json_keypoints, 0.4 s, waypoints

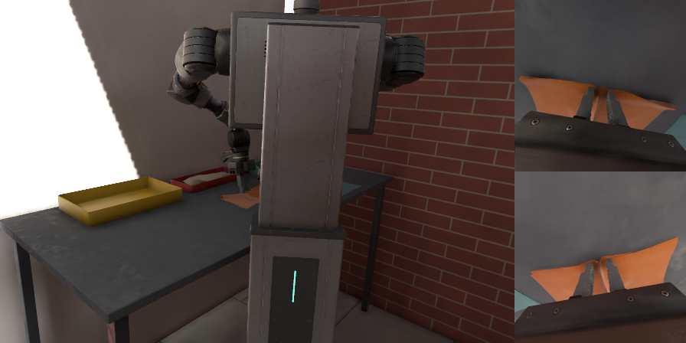R 390 75 16, 14 16 -98, -76 65 0, 23. L 465 162 15, -13 -16 -98, 76 -65 1, 23. Base. Camera -918 75 448, 97 3 -25, 4 -100 4
{"right": {"points": [373.9, 55.6, 133.3, 406.6, 61.2, 16.0, 374.1, 88.8, 16.0]}, "left": {"points": [481.0, 181.9, 132.6, 481.8, 148.4, 15.4, 449.0, 176.3, 15.1]}, "base": [0.0, 0.0, 0.000]}

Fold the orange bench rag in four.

{"right": {"points": [375.3, 56.0, 129.4, 405.4, 62.5, 11.9, 376.6, 86.9, 12.0]}, "left": {"points": [481.3, 181.5, 128.6, 479.1, 150.7, 11.2, 450.9, 174.7, 11.3]}, "base": [-0.1, 0.0, 0.000]}
